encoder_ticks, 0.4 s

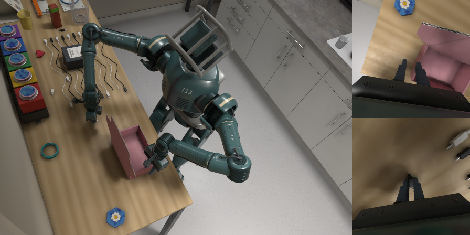R joints 101 51 -124 110 -91 65 100, 415 -245 19, -2 -1 -100, -68 -74 2, 12. L joints 121 49 -122 129 -94 67 73, 401 180 146, 26 -2 -96, -8 -100 0, 24. Torso joints 416. Base. Camera 824 510 1415, -46 -30 -83, -73 66 17
3197,2626,640,3298,1009,2788,3182,12,3429,2603,661,3512,982,2812,2881,24,416,0,0,2048

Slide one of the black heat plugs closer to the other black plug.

3193,2625,639,3295,1006,2784,3184,9,3429,2603,661,3512,982,2812,2881,24,416,0,0,2048
